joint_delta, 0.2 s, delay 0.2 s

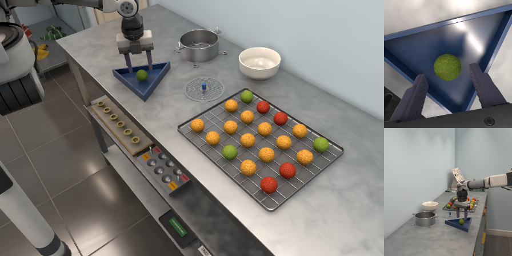R joints -75 104 98 118 82 76 86, 652 127 901, 1 1 -100, 79 -61 0, 57. Torso joints 642. Base. Camera 116 -661 1495, 50 52 -69, 68 -73 -6

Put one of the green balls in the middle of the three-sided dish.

R509479535498535479492483 B500500500
